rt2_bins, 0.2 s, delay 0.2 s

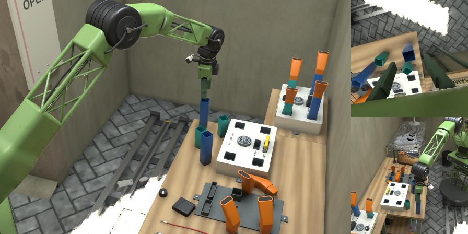R 998 293 177, 0 0 -100, 70 72 0, 67. Base. Camera 239 -874 1049, 38 72 -58, 89 -46 1

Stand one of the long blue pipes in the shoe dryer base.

0 128 128 118 129 130 130 112 128 128 128
